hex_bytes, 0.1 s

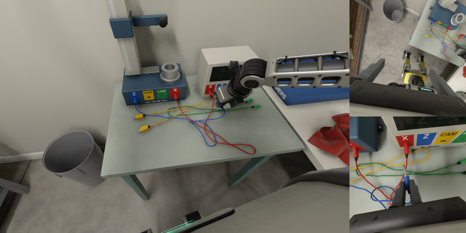R 183 433 404, -12 93 35, 95 0 31, 12. L -278 -88 168, 0 100 0, 95 0 31, 110. Base. Head -18 52. Camera 518, 0 79 62, 100 0 0

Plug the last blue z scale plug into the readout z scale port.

8258AC86D7CC80288FFFF800800800800800800000800800800800800
